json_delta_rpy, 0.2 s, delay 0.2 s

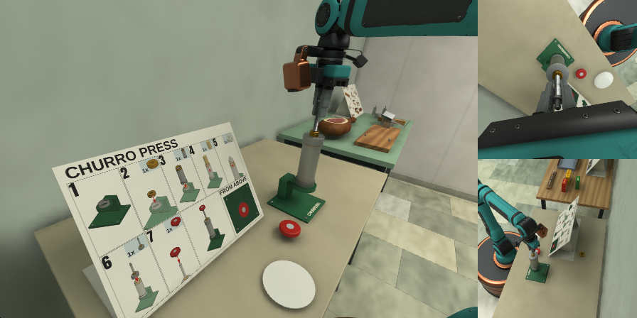R 460 -138 312, 0 0 -100, -95 32 0, 15. Base. Camera 122 420 435, 70 -58 -41, -62 -79 5

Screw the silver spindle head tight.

{"arm": {"position": {"x": 0.1, "y": -0.2, "z": 0.0}, "rotation": {"roll": 0.1, "pitch": 0.3, "yaw": -15.2}, "grip": 0.00}}
